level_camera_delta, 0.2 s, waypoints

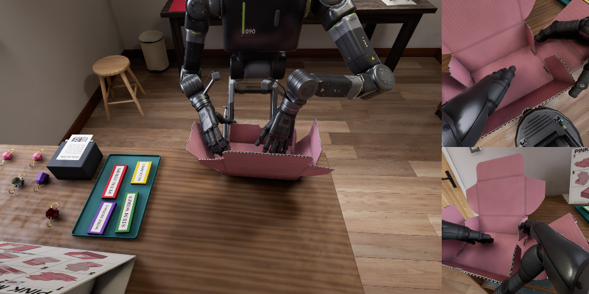R 11 610 602, 70 68 -20, -17 -11 -98, 96, tips 21 -28 114, 21 119 116, 3 118 118, -13 120 114, -28 116 93. L 134 632 630, -28 85 46, 20 -41 89, 30, tips 55 -104 75, 27 -144 97, 4 -154 101, -17 -145 97, -40 -122 86. Base. Camera 1454, -3 74 67, 100 4 0

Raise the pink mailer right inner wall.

R498504494499500500500t495506503i500500500m501499500r500495503l500496503 L502512505511500499485i500501499m495515514r496501501l500500499 B500500500
